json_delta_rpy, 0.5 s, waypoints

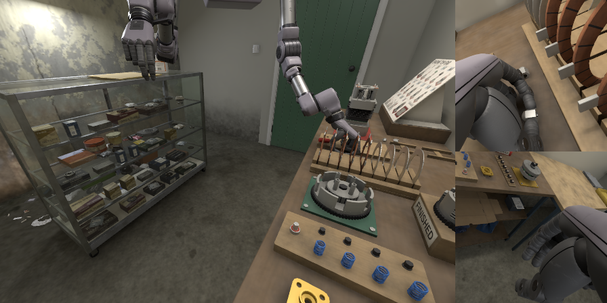R 431 -315 1087, 0 0 -100, 100 0 0, 24, tips 15 27 124, 22 66 126, 5 66 125, -11 41 66, -27 38 60. L 497 339 798, 18 -19 -97, -61 -79 4, 3, tips 15 -32 108, 22 -57 109, 5 -44 69, -11 -40 61, -27 -37 56. Base. Camera 1049 -196 1143, -88 15 -46, 17 99 1

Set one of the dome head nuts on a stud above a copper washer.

{"right": {"position": {"x": -0.2, "y": -0.2, "z": 0.1}, "thumb": {"thumb_x": 0.2, "thumb_y": -0.5, "thumb_z": 0.3}, "index": {"index_x": 0.1, "index_y": -0.1, "index_z": 0.0}, "middle": {"middle_x": 0.0, "middle_y": 0.6, "middle_z": -0.7}, "ring": {"ring_x": -0.2, "ring_y": 0.0, "ring_z": 0.1}, "little": {"little_x": -0.3, "little_y": 0.0, "little_z": -0.8}}, "left": {"position": {"x": -1.1, "y": -1.5, "z": 16.4}, "rotation": {"roll": -0.2, "pitch": -0.1, "yaw": 0.1}, "grip": 0.00, "thumb": {"thumb_x": 0.9, "thumb_y": -2.3, "thumb_z": -1.0}, "index": {"index_x": 0.0, "index_y": 1.7, "index_z": -0.8}, "middle": {"middle_x": 0.0, "middle_y": 0.0, "middle_z": -3.9}, "ring": {"ring_x": 0.0, "ring_y": -0.5, "ring_z": -2.9}, "little": {"little_x": -0.1, "little_y": -1.5, "little_z": -2.3}}, "base": {"forward": -0.1, "left": 0.1, "turn_left": 0.0}}
